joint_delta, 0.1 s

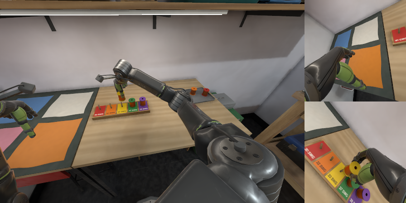R joints 66 34 -46 87 -141 90 -138, 620 -238 949, 1 -1 -100, 99 -17 1, 30, tips 14 24 124, 24 70 125, 6 69 125, -10 43 56, -22 42 51. L joints 58 2 -13 96 7 -115 15, 573 139 1009, 0 0 -100, -100 0 0, 96, tips 15 12 123, 21 -106 124, 4 -106 125, -13 -107 122, -28 -104 102. Torso joints 357. Base. Head -39 40. Camera 90 -55 1335, 59 -48 -65, -63 -78 0

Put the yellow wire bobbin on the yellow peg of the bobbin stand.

R494489498495489496504486t502520494i499490498m500490496r500500500l500500500 B500500500
